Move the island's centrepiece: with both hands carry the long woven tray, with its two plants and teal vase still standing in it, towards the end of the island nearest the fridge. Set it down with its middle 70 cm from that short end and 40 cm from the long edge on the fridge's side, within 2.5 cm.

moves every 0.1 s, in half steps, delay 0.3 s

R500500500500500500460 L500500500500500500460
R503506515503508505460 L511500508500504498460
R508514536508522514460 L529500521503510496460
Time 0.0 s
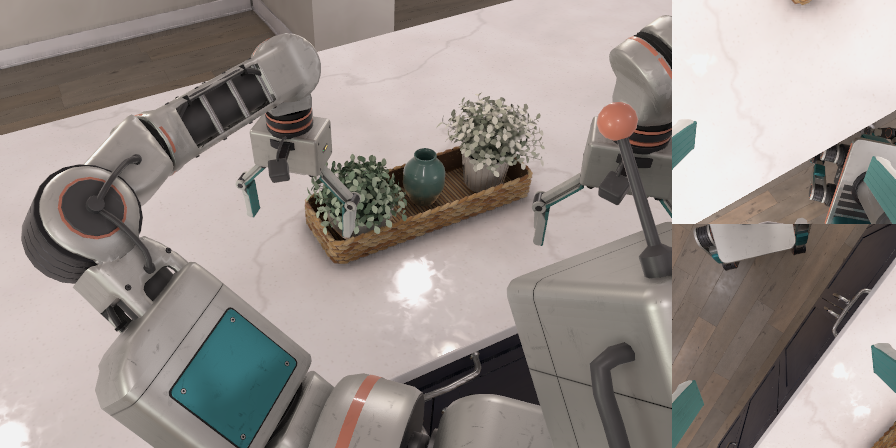C542 R578654399500600500406500534144e644602348 L479672438500600500594500467144e434607367

R514524566512540525468 L554500538503518494500
R520534591514554535500 L577500557505524493460e531510565
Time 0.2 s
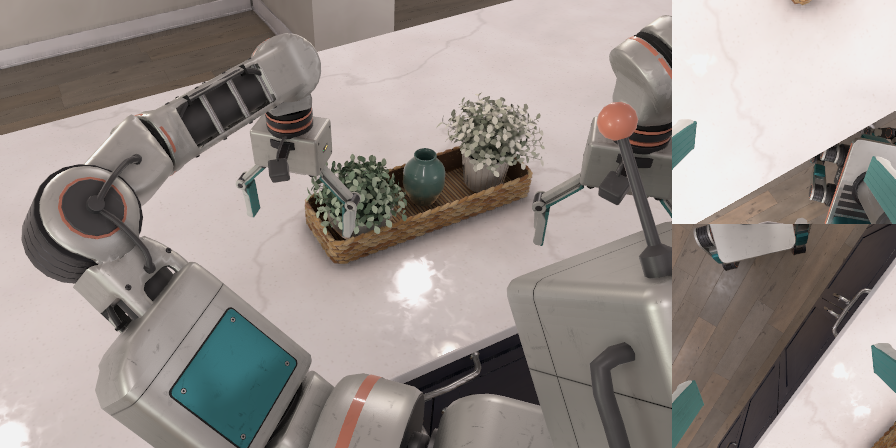C542 R578654399500600500406500535131e645602348 L479672438500600500594500466144e434607367

R524540614514568547500 L595500568506530491460e537518578
R526546627512576555500 L606500576508534489460e541530589
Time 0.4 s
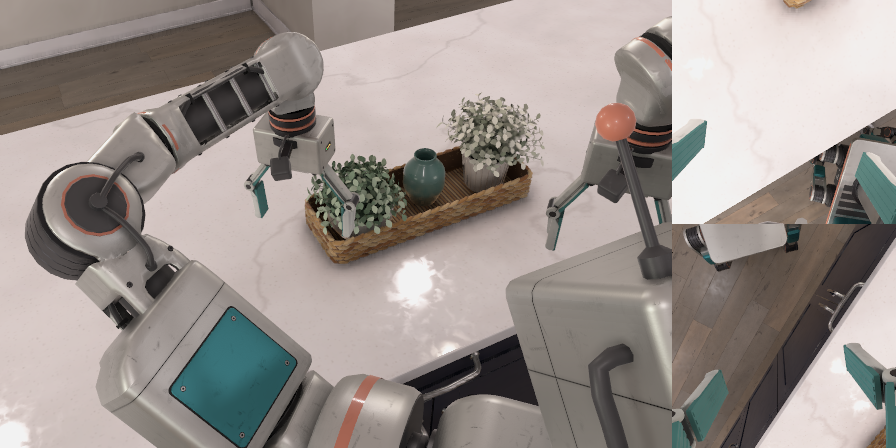C542 R579656403494600504410493543104e648604350 L483672441502600501593499462107e436607370

R528548635507578562500 L611500581508536487460e546534592
R529550640502578565500 L615498584510536488467e550540593
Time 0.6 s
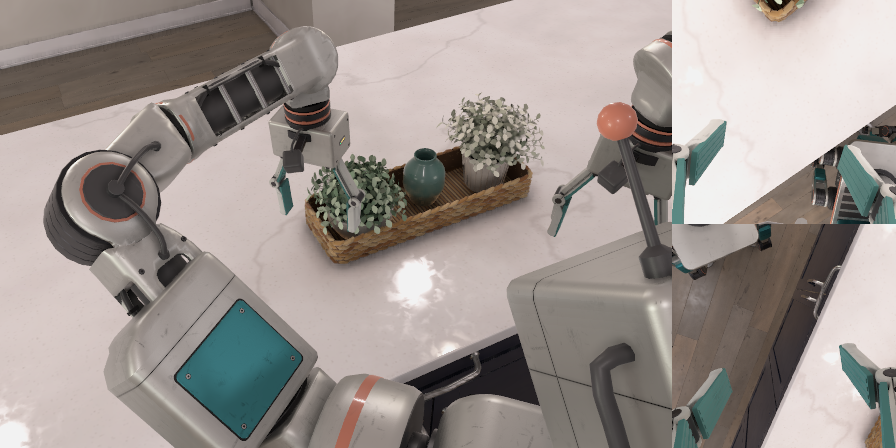C542 R581659412484598510420481558100e655610353 L490672446504600502589497455089e439608376

R531550642497576571500 L617498584512536488500e555544591
R529550642493574574500 L615498584512536488500e558552592
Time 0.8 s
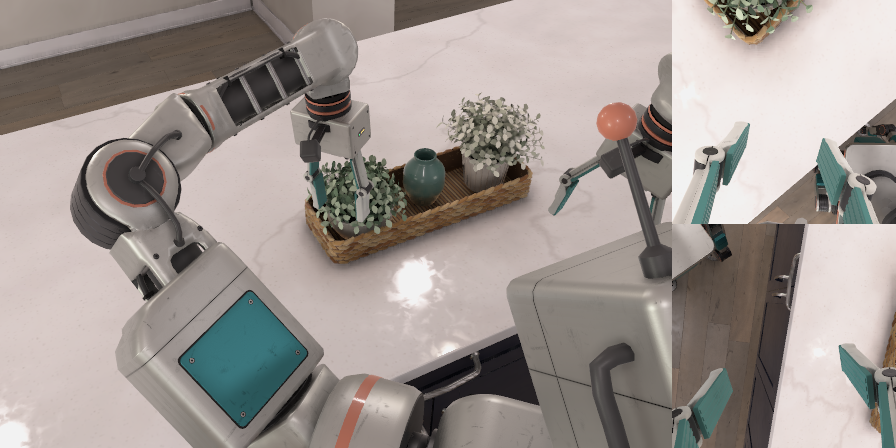C542 R583663423471594517439468573100e663618355 L499672452507600503584496446050e444610383

R531548642488570577500 L615498584513536486500e566548585
R531548642483566580500 L614500586513536486500e575540577
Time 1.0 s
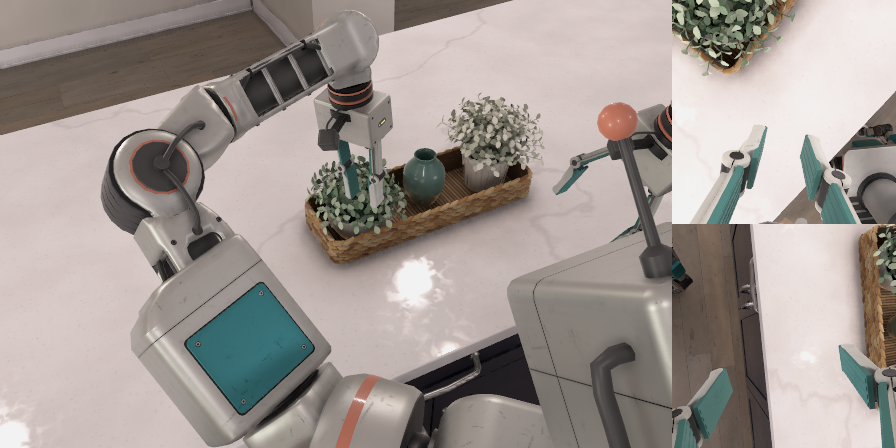C542 R586667434459588525463459583100e669627358 L509672459510599505578495437033e449613391

R533550642479562584500 L617500584514536488500e587530567
R533550640476556585500 L617500584516538489500
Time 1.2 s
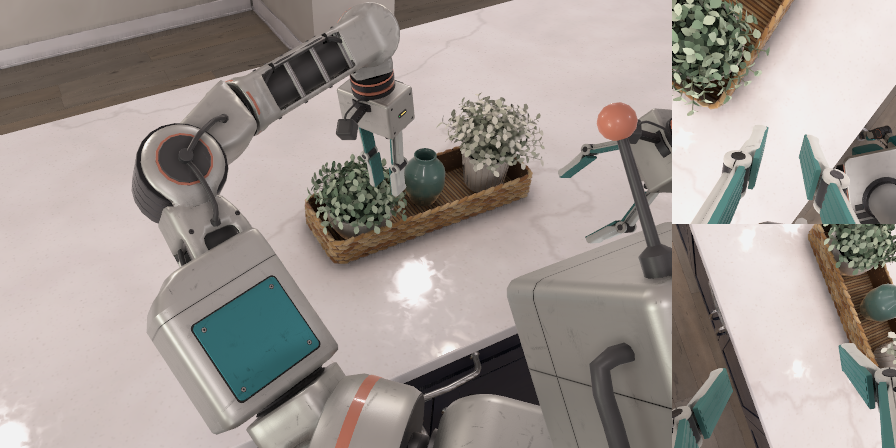C542 R588671446447578532490457590100e674637360 L518671466514599506571494430033e454617399

R533546632475548581500 L610498579516534491500
R529542617477540573500 L597498571516530491500e584540552
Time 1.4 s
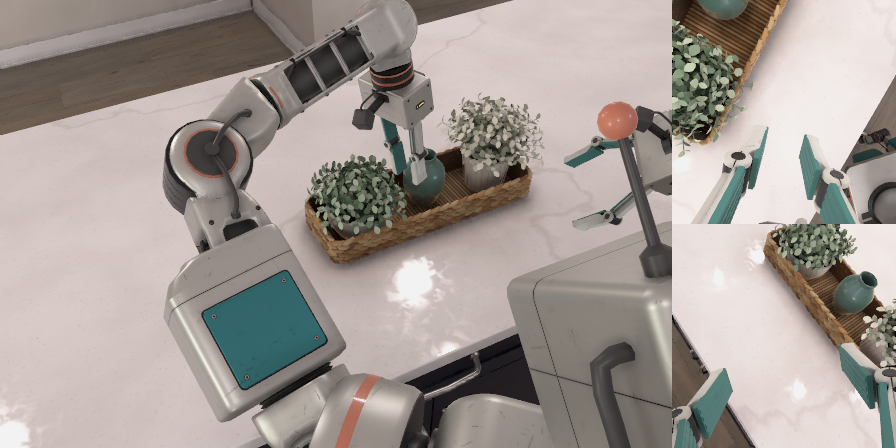C542 R590675457436567538516462591100e676648362 L528671473518598508563494423033e461620404

R522534593479530559500 L575498556513524494500e564564550
R516526568484520546500 L554500538511518494500e539588552
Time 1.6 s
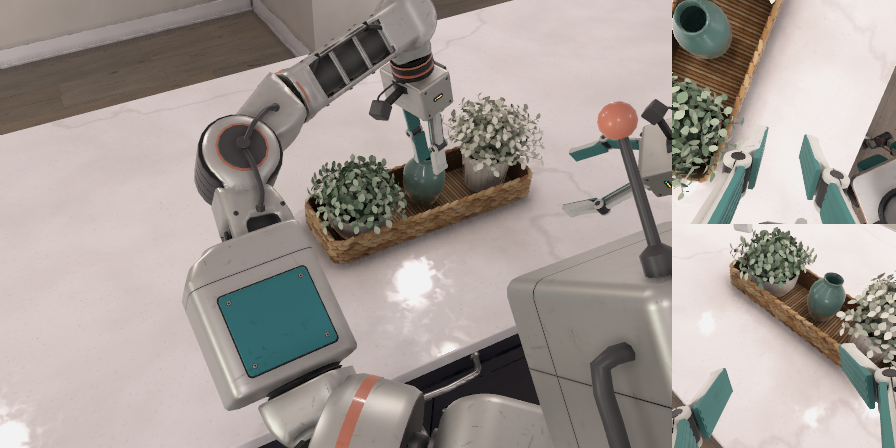C542 R593679469428554544536475590100e675660365 L537671479522597509554496416033e470622409

R510516547490512531500 L532502526e525586543
L514502515505504497500e509562526
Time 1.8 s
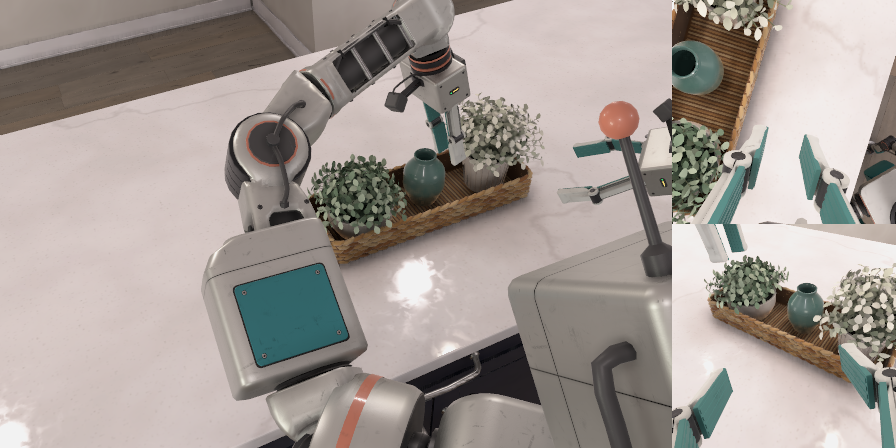C542 R596682477423543548548489587100e672668367 L544671484524596511548498412033e476626413

R502502511499504508500
hold
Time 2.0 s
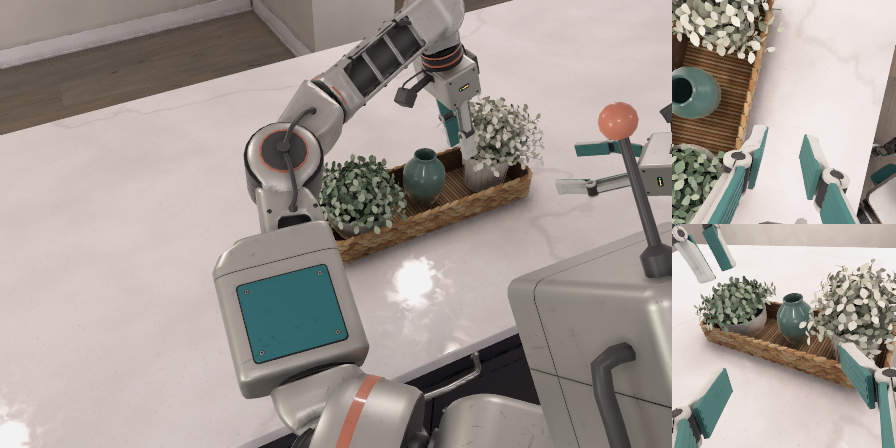C542 R597683481421537549552498585100e669672368 L548671487526596512544499410033e479633417

hold
hold
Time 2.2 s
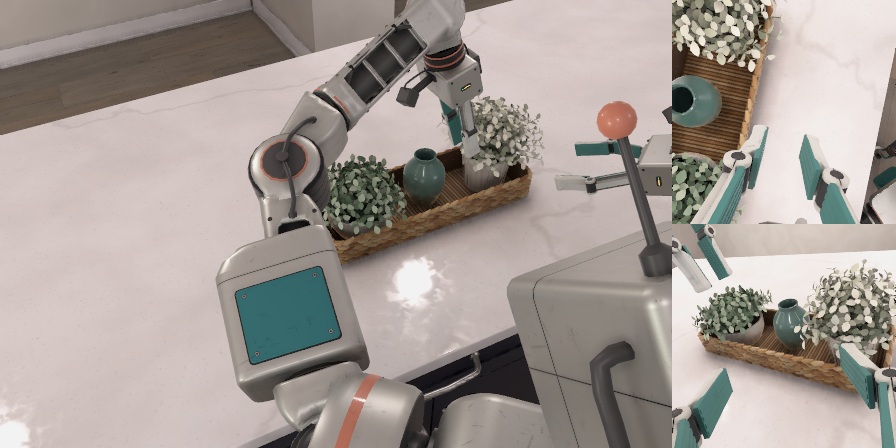C542 R597684483420535550553500585100e668673369 L548671488526596513543500410033e480637419

R498502500
R498508500e502510500 L502510502e500508502
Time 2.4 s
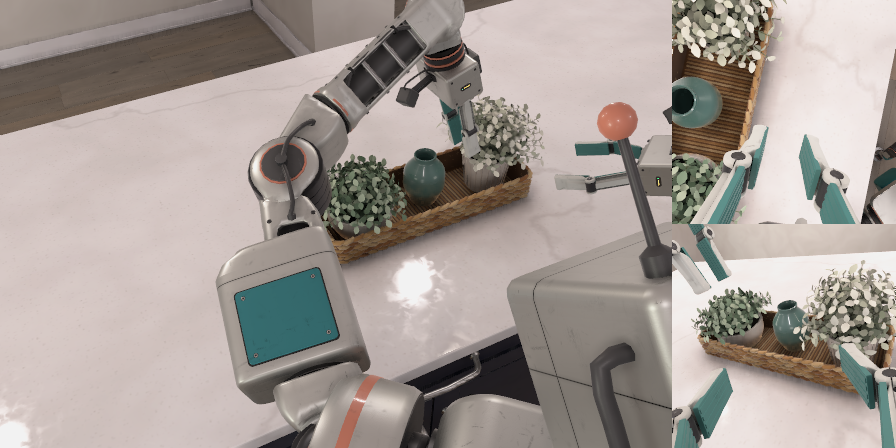C542 R597684483421534550554500584100e668673369 L549671488527596513543500410033e480637419

R500524502e504524503 L501530504498500500500e501524506
R502544502e509544506 L503544505e502534509
R501562504498500500500e515560507 L503558505498500502500e497528506
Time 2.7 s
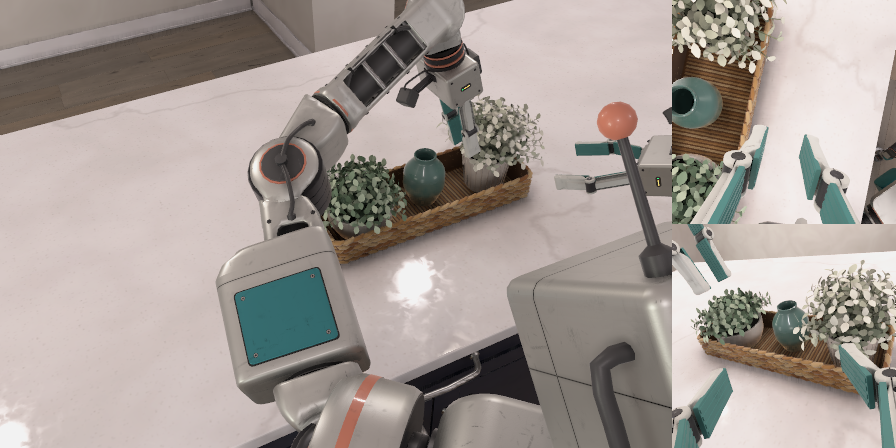C542 R597684483421534550554500584100e668673369 L549671488527596513543500410033e479638419

R501576504e519574508 L503568505e492520501
R502576502498500502500e523578510 L502572502498500502500e490518500
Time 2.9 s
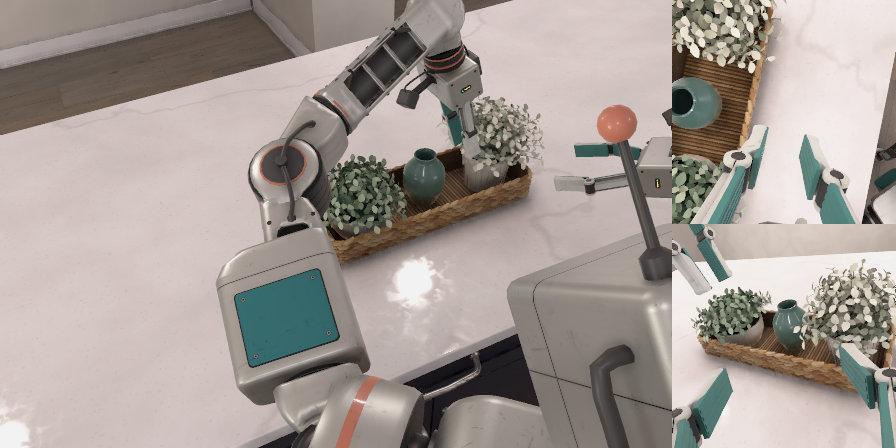C542 R597686483421534550554500584100e668676369 L549674488527596513543500410033e480640419

R502570502e526576511 L500568502e487522502
R502566502e528574511 L499566504e487526506
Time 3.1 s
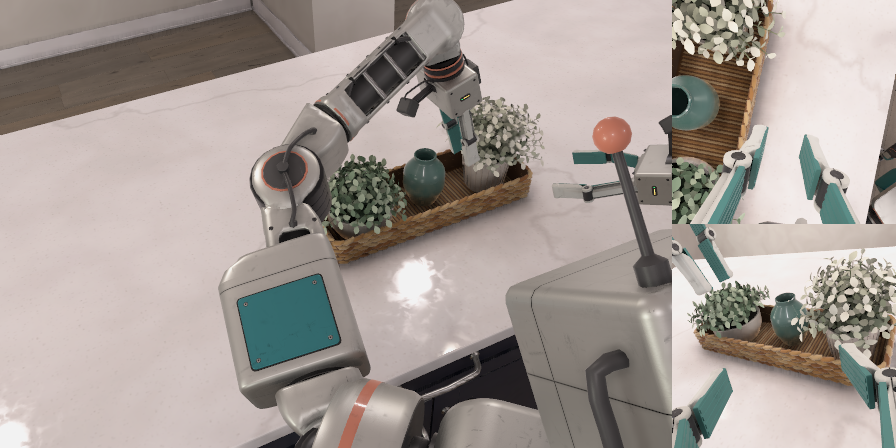C542 R597692483421535550554501584100e670682370 L549679488526596512543499410033e479642420

R500562500e530572512 L500562502e487528506
R500560500e530570514 L500560500e488528508
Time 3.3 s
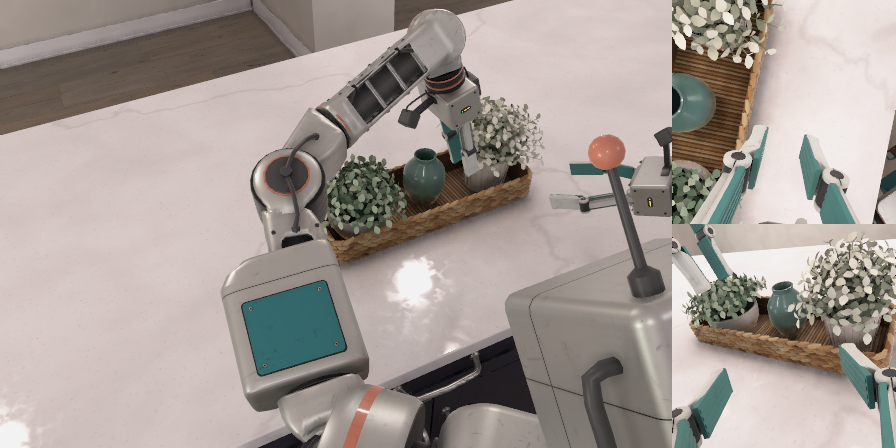C542 R597698483421535550554501584100e672689370 L549685488526596512543499410033e478644420

R500556500e532566514 L500556500e488528508
R500554500e532566516 L500554502e488528508
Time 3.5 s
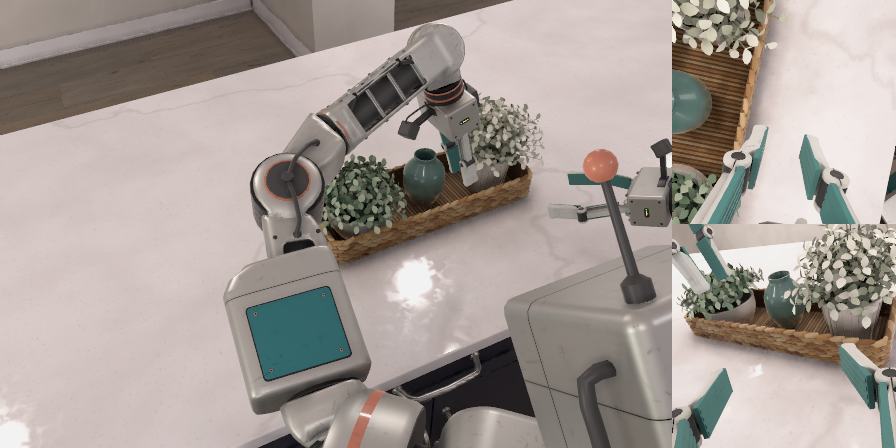C542 R597704484421535550554502584100e674695371 L549691489526596511544499410033e477646420

R500550500e534564516 L500550500e488526508
R500546498e536564517 L498548498e487524506
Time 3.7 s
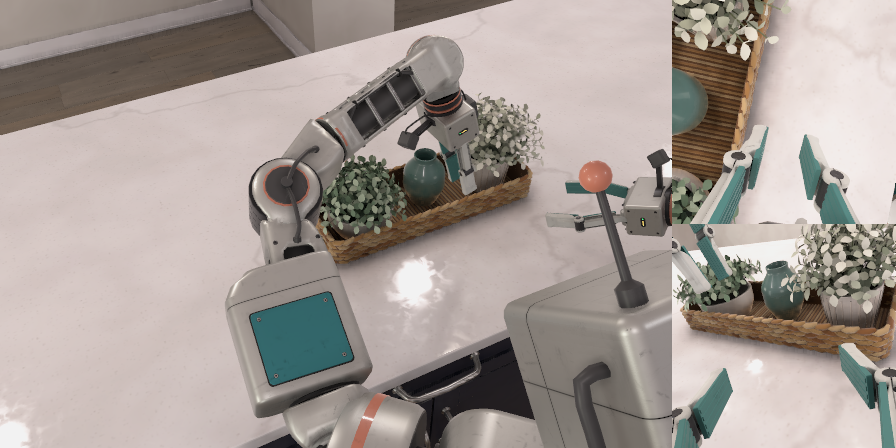C542 R597709484421535550554502584100e677700372 L549696489526596511543499410033e476649421

R498538498e535562519 L501542496e487520504
R498528498502500500500e537556519 L499528496502500498500e488516500
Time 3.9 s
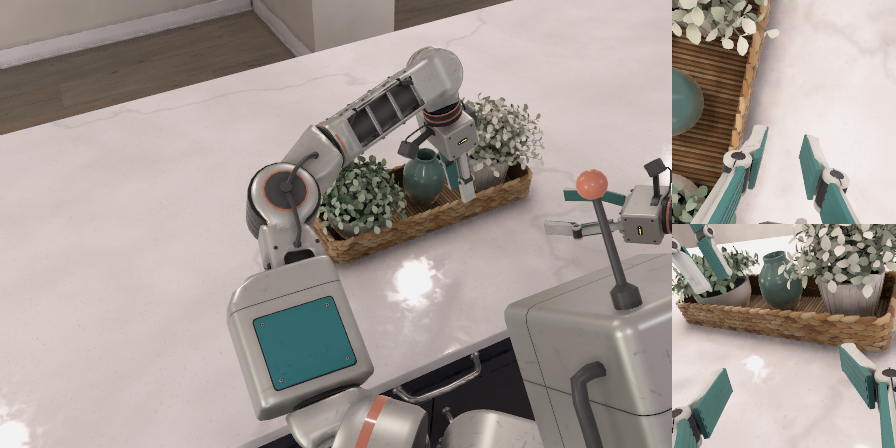C542 R597713484421535550554502584100e680706373 L549700489526596511543499410033e475651422

R499508496e530538516 L497508495e491502492
R499494496504500499500 L497494495e496492489
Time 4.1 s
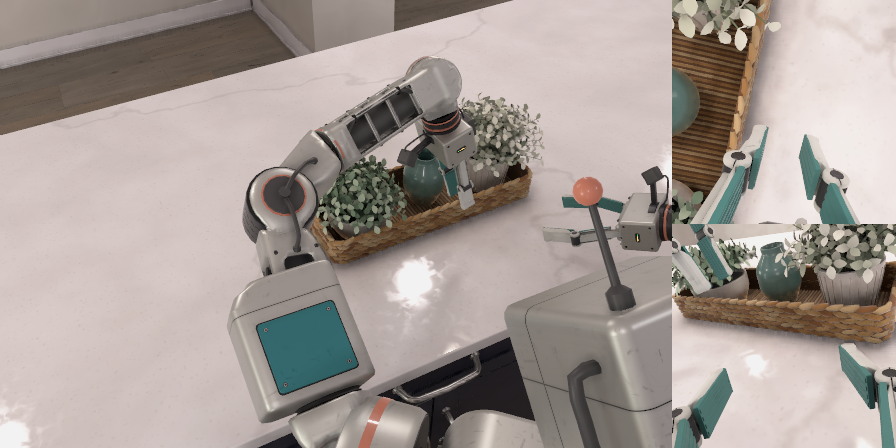C542 R597717483421535550554502584100e683711375 L549704489526596511544499410033e473653422

Le501490492
hold
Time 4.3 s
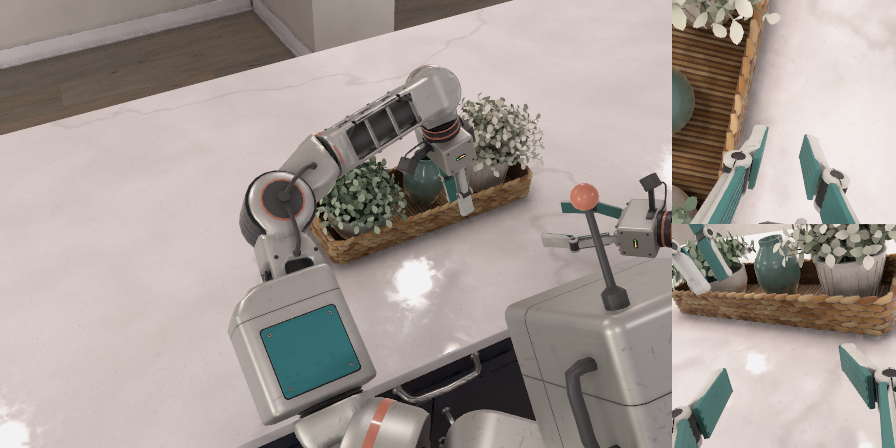C542 R597720483421534550554502584100e686715376 L549707489526596512544499410033e472654422

hold
hold
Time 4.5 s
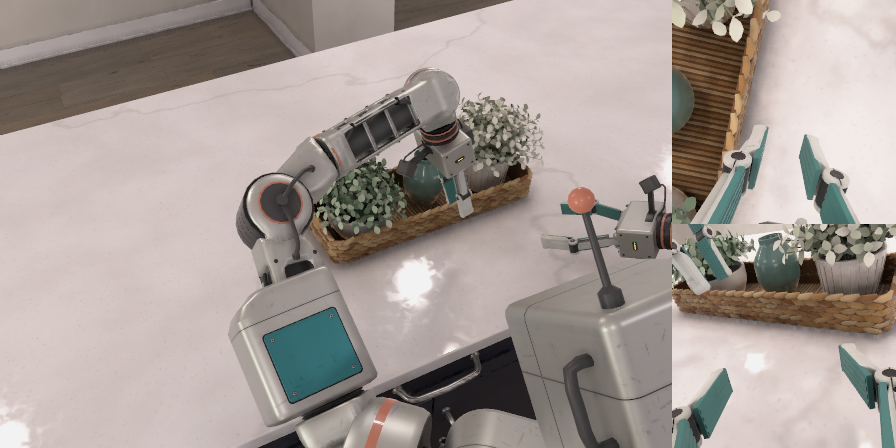C542 R597718483421534551554500584100e687715377 L549705488526596513544500410033e472652420

L502504502500500500500
L498500502
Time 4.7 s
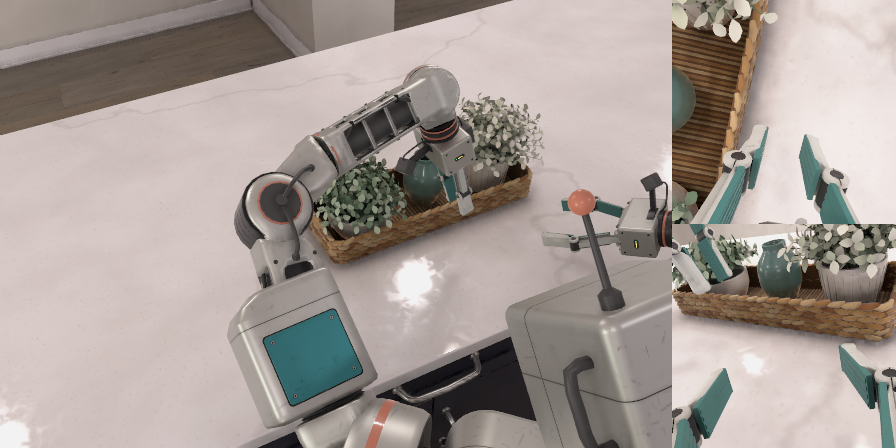C542 R597717483421534551554499584100e687715377 L549705488526596513543500410033e472652420

R500502502 L487508514e494516509
R502508509 L474518532e492532519
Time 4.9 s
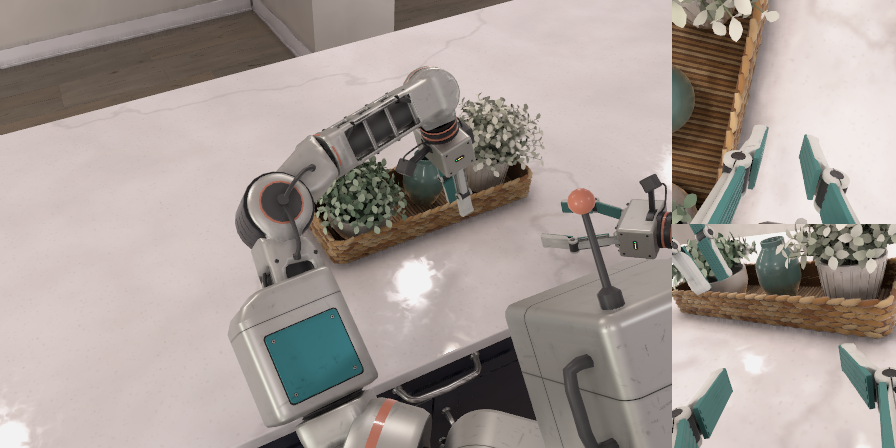C542 R597718483421534551554500584100e687715377 L549706488526596512543500410033e472652420

R503508515 L460528550500502502500e491552529
R505508519 L453536556e490562535
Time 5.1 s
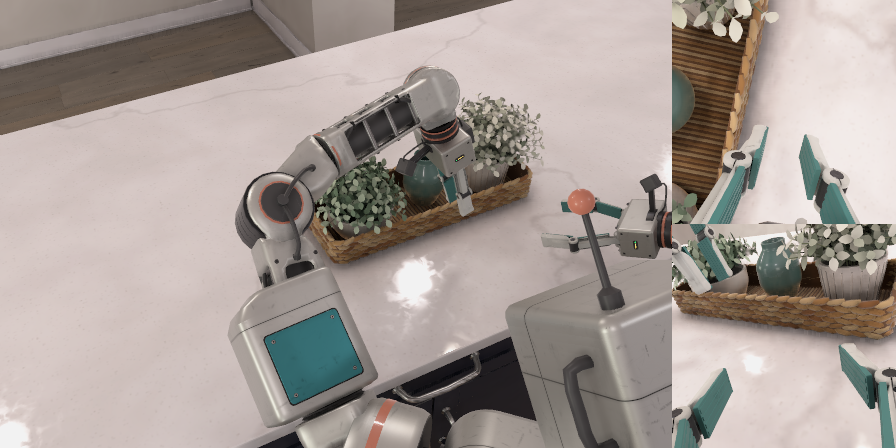C542 R597718483421534551554499584100e686715377 L549705488526596513543500410033e472653421

R507508526 L462550554e494566533
R509510530500502500500 L475566546500500502500e499560530
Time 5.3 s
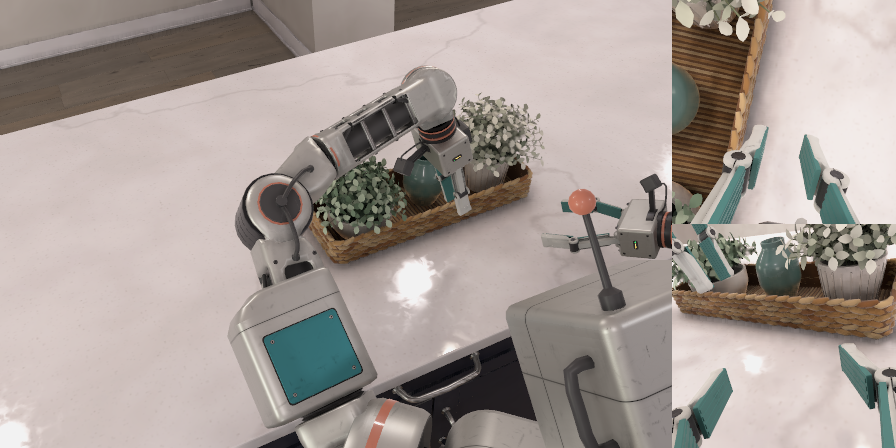C542 R597718483421534551554500584100e686715377 L546707491526596513543500410033e471656423

R510514534 L496578532
R512512537 L508578522
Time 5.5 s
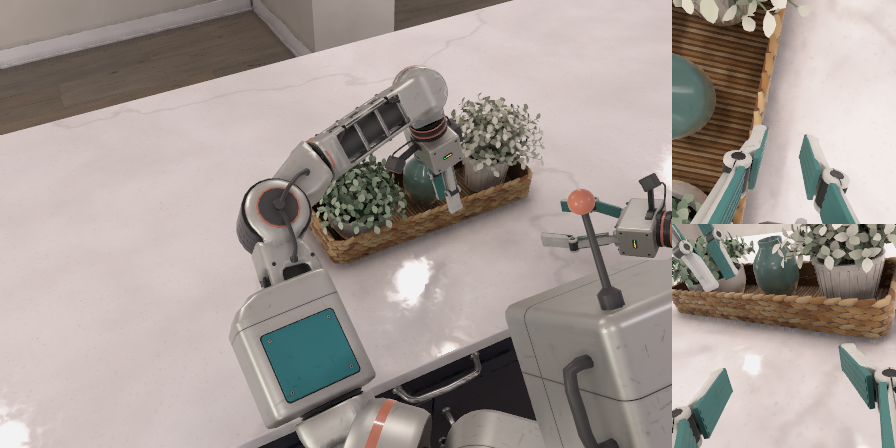C542 R597719485421534551554500584100e684715378 L543710496526596512543500410033e471662426

R512510537500502500500 L514566513
R510510534 L511554504
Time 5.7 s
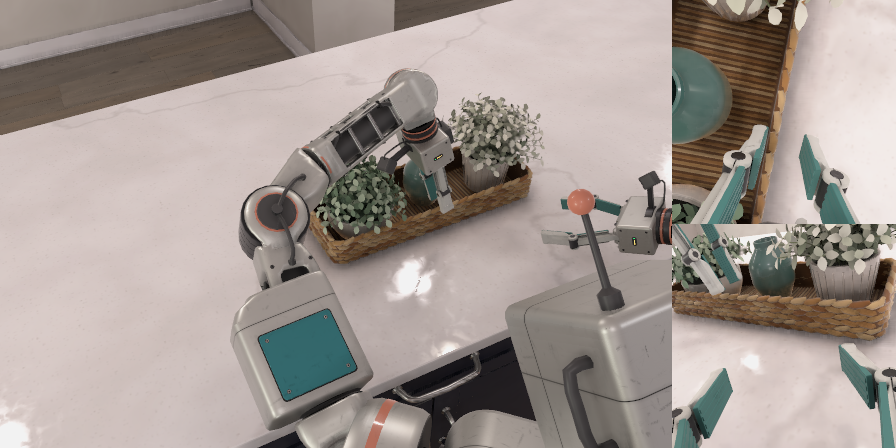C542 R598720488421534551554500584100e683715379 L541715499525596512543500409033e471666428

R510514534 L510538490
R510514532500504500500 L507522475
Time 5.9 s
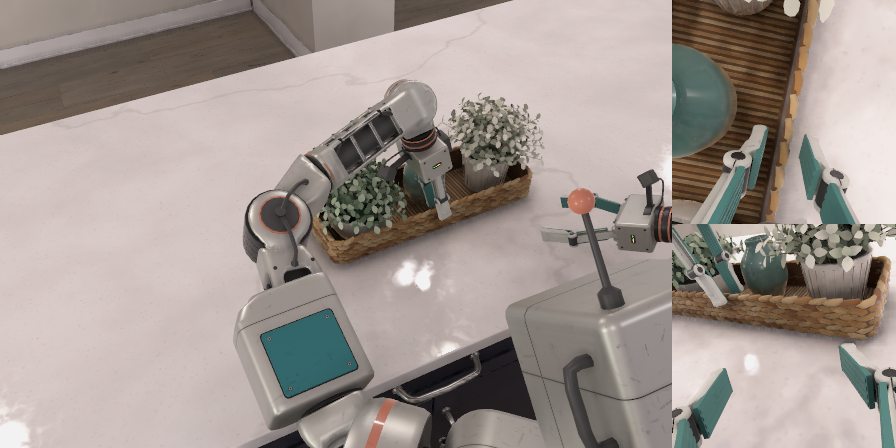C542 R599721491421534551554500584100e680715381 L542722501525596512543500409033e472669429

R507510528 L506506454
R506506521 L503500438
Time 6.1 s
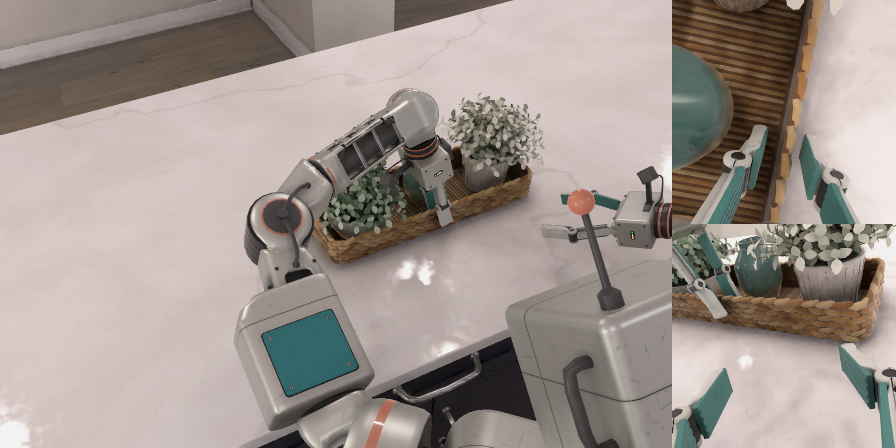C542 R600721494421534551555500584100e678715382 L543726501525596512543500410033e471670430

L500502431
R504504509 L499502429e456494476
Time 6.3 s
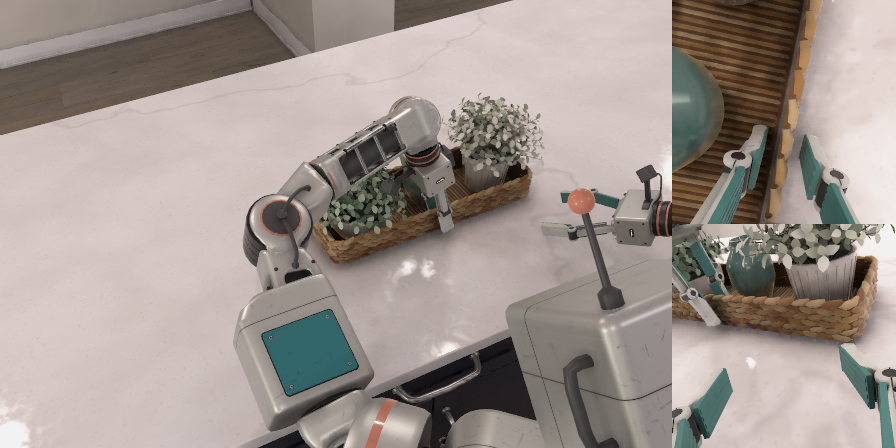C542 R601723496422534552555500583100e676715383 L543727499525596512543500410033e469670429

L495502436e463498481
L497502451e470502484
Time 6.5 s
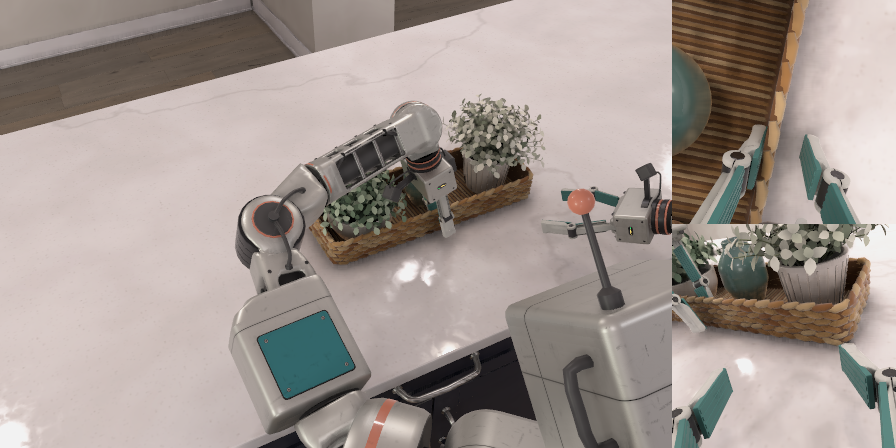C542 R601723498422534552556500583100e674715384 L544727494525596513543501410033e466669427

L498502469
L499500484
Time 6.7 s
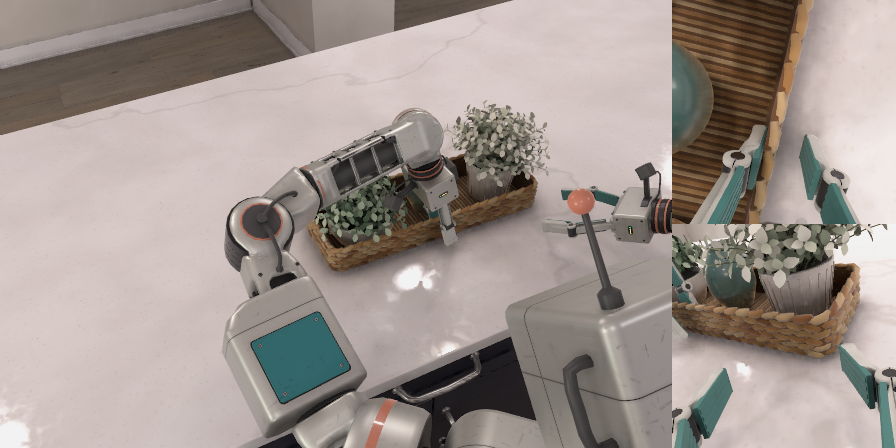C542 R602723498422534552556500583100e674715384 L543727488525596513543501410033e462668425

hold
hold
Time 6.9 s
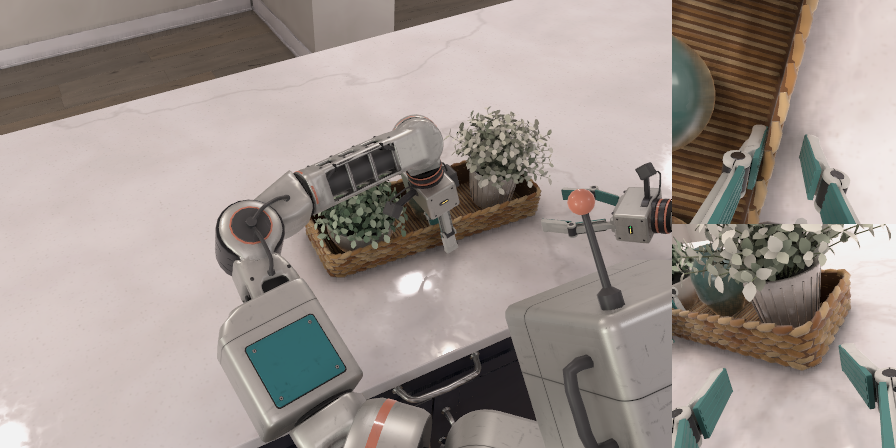C542 R602723499422534553556500583100e674715384 L543727484525596513543501410033e460668424

hold
hold
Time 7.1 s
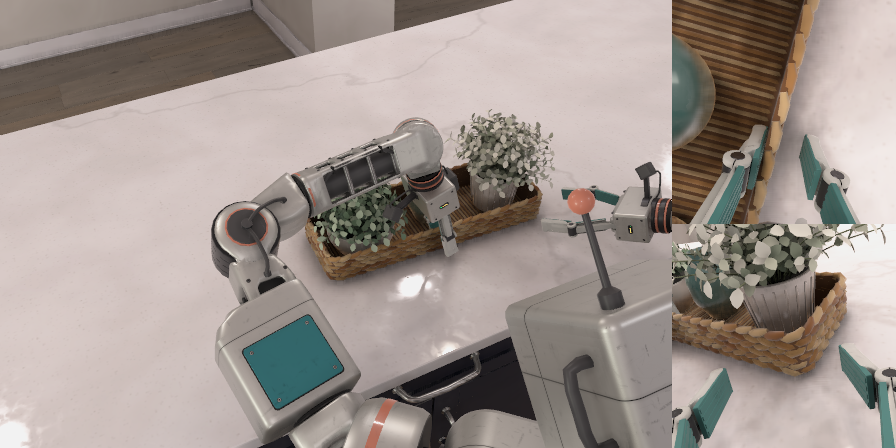C542 R601723499422534553556500583100e674715384 L543727483525596512543501410033e460668424

R484508509500502500500 L499504504500502500500
R468516519500504500500 L500508510500504500500
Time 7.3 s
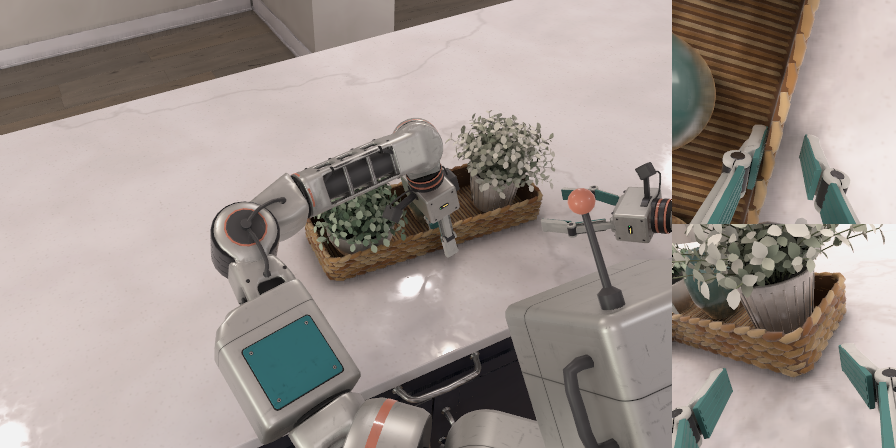C542 R602723499422534553556500583100e674715384 L543727483525596512543501410033e460668424

R452526528498506500500 L501512514500508500500
R451528534498508500500 L501512518500508500500
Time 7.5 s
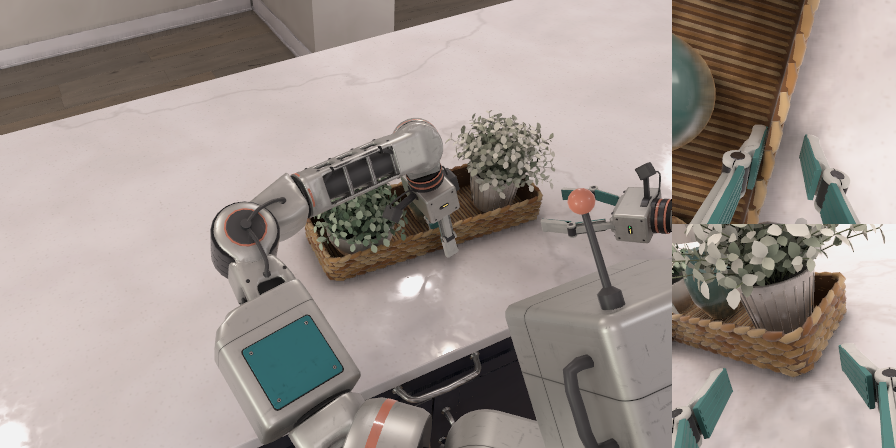C542 R601724499422534553556500583100e673715384 L543727483525596512542501409033e460668424

R453524532 L501510516500508500500
R463518526 L499508514500508500500
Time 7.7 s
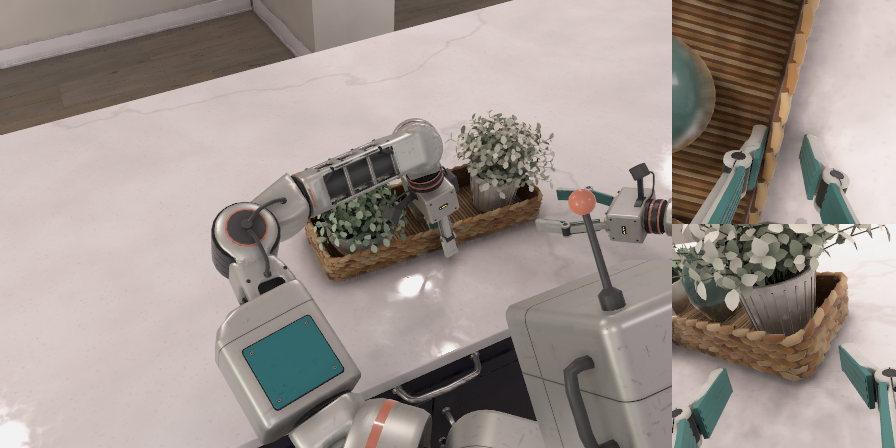C542 R597725501423534554557500582100e670715385 L543728484525596512541501409033e460669424

R476512518 L500508510
R488508510
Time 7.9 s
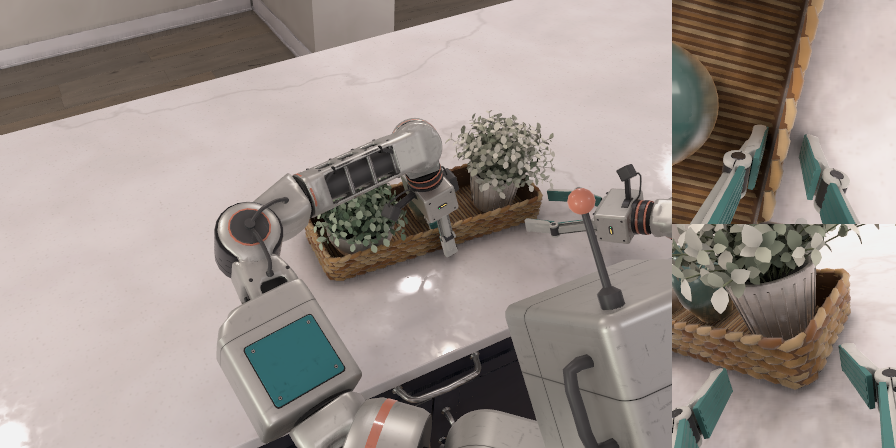C542 R593728504424534555559501581100e665715387 L543729486526596511538501408032e461670425

hold
hold
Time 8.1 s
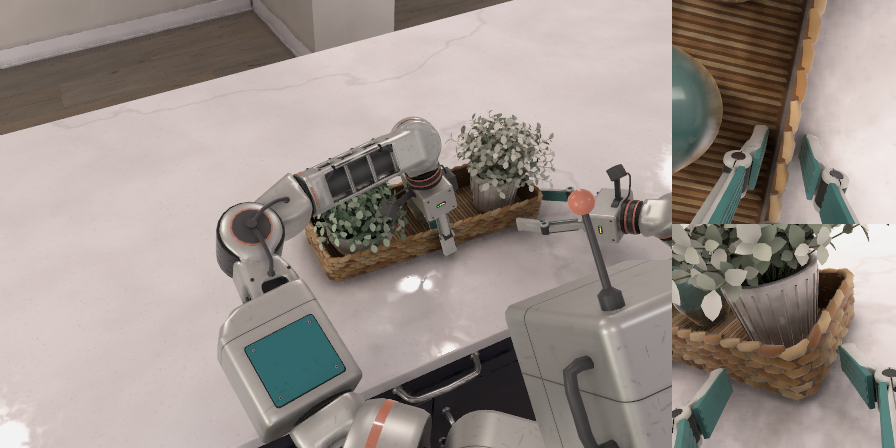C542 R591729505424535555559501581100e661715388 L543729486526596511537501407032e462670425

hold
R500500500500500500460 L504506501500500500467
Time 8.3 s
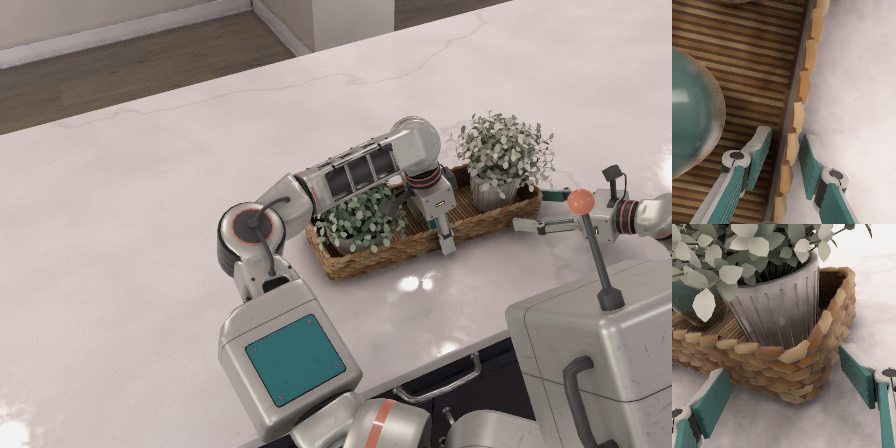C542 R590729506424535555559501581100e660715388 L543729487526596511536501407032e462670425

R502500500500500500460
R502500500500500500460
R500502500500500500460
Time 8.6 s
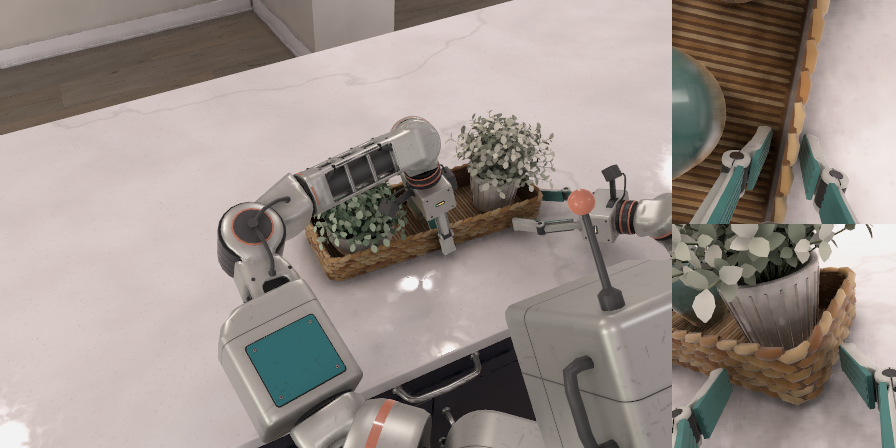C542 R590729506424535555559501581100e660715388 L543729487526596511536501407032e462670426

R496502501500500500490
R495502503500502500460
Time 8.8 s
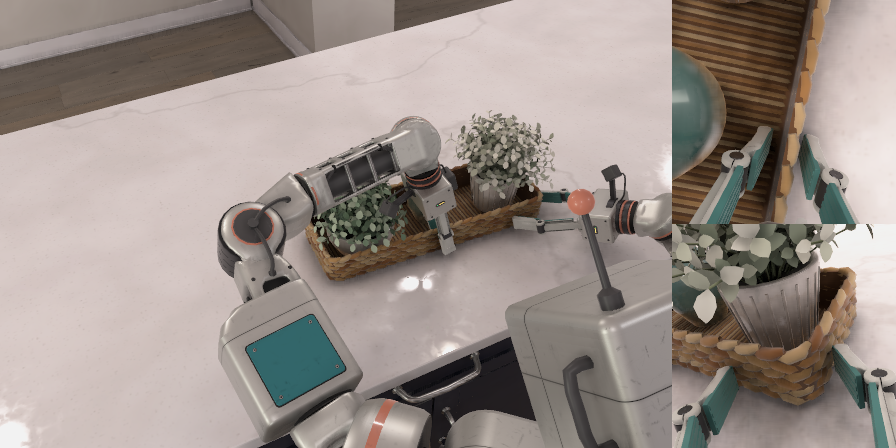C542 R591729506424535555559500581077e661715388 L543729487525596511537501407027e462670426

R493502503500502500490
R494502501500502500490
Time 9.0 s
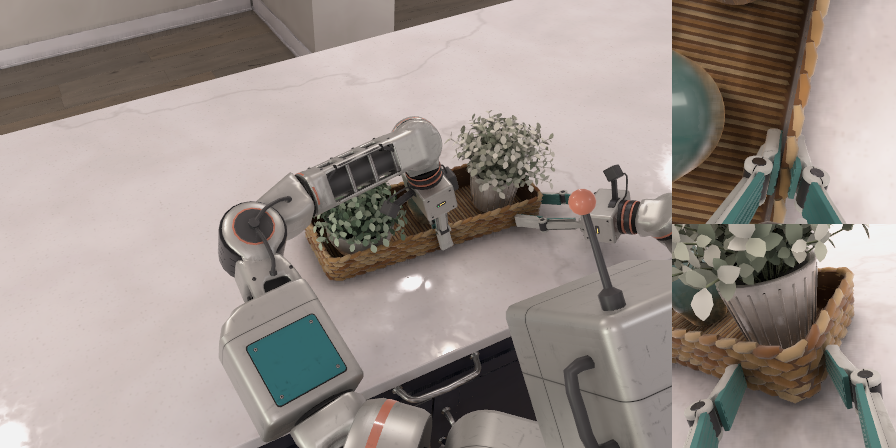C542 R591729506424534555559500581073e661715388 L543730487525596511536501407006e462670426

R494502501500500500490
hold
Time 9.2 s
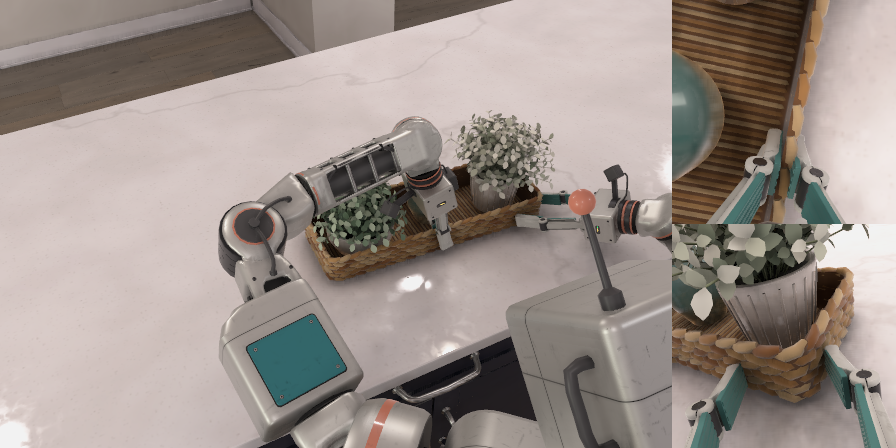C542 R591729506424534555559500581072e661715388 L543730487525596511536501407006e462670426

hold
hold
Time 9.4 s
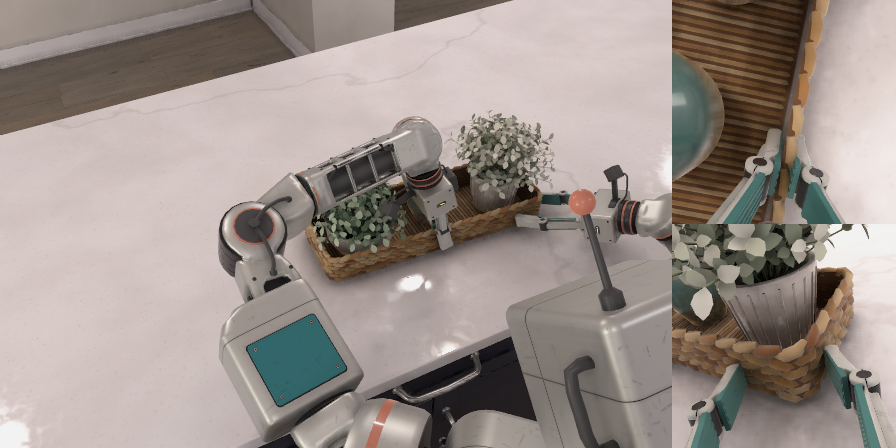C542 R591729506424534555559500581072e661715388 L543730487525596511537501407006e462670426

hold
hold
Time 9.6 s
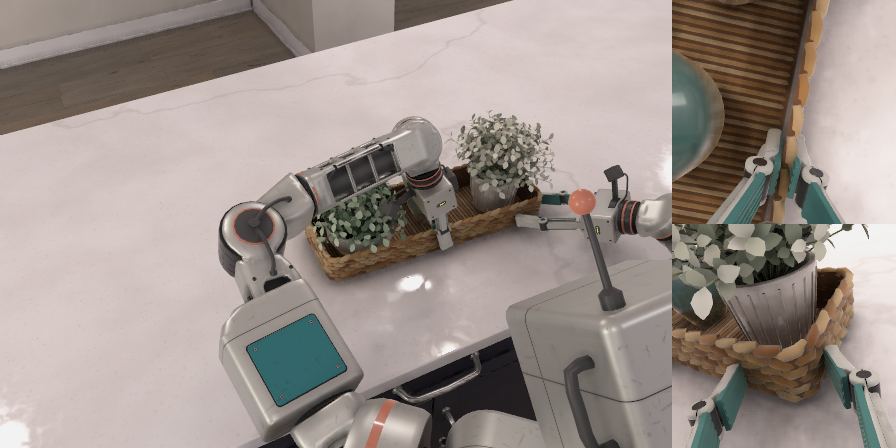C542 R591729506424534555559500581072e661715388 L543730487525596511537501407006e462670426

hold
R490492500502502500500 L500494502
R484484497504502501500 L500482502504500501500
R482468497508502503500 L500464502506500501500
R484452497509500504500 L502444500509500504500
R487446496 L506434499
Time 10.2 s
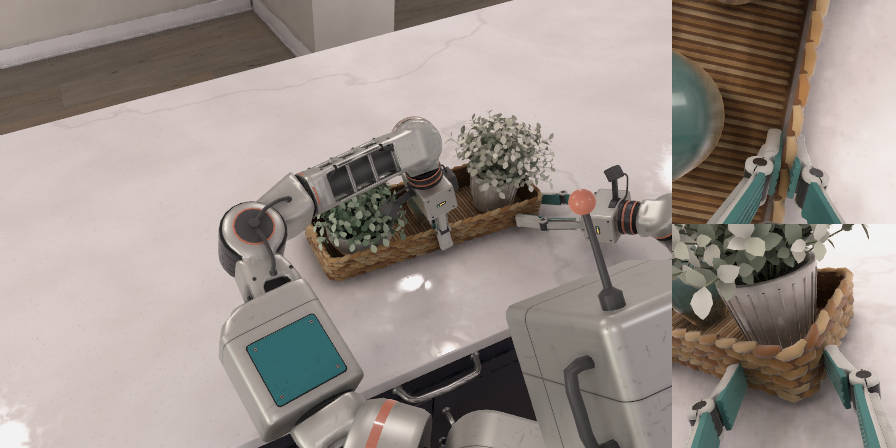C542 R591729506424534556559500581072e661715388 L543730487525596511536501407006e462670425

R489452494 L506438499
R489470496 L508454499
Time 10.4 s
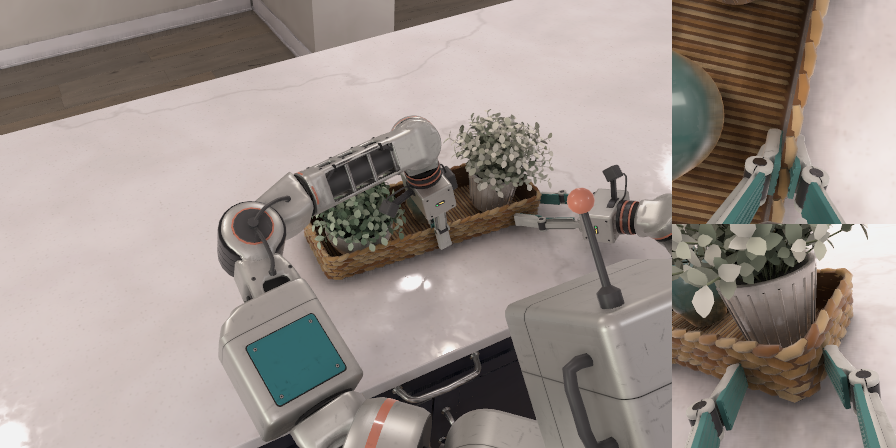C542 R590727506424533557560500580071e663715388 L542728487526596511537501407006e461669425

R489486496
hold
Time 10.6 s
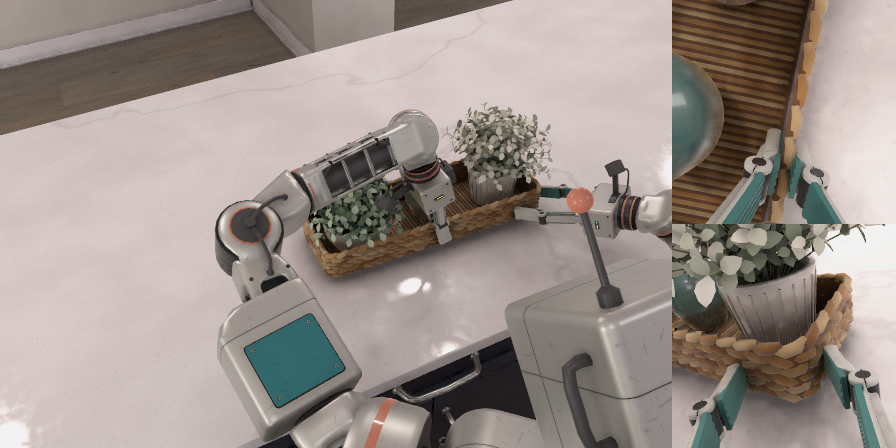C542 R590722506424531557560499580071e663713388 L542723487526596512537502407007e462667424

hold
hold
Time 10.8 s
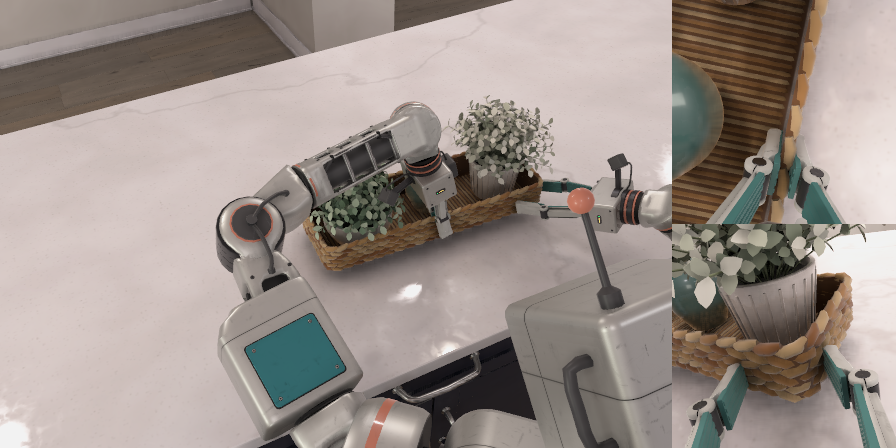C542 R590720506424531557560499580071e663712388 L542721487525596512537502407006e462666424

L506484499
R483500491 L501484496
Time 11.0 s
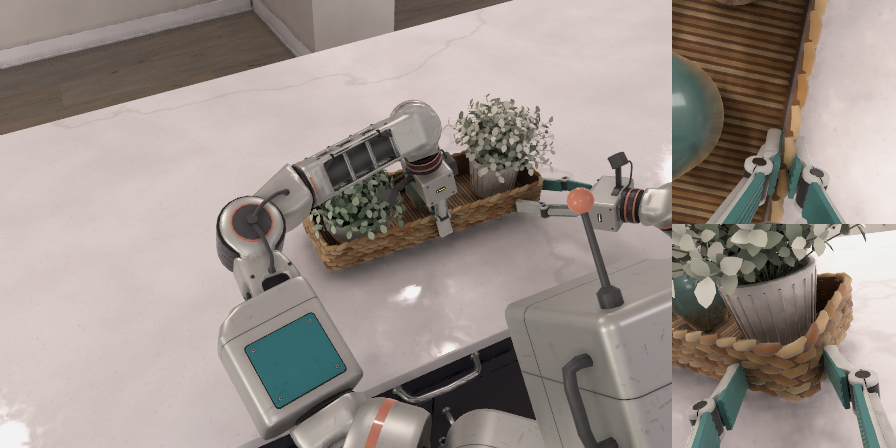C542 R590720506424531557560499580071e663712388 L542721487525596512537502407006e462666424

R472500485 L490484488e487498492
R458498474 L476484477
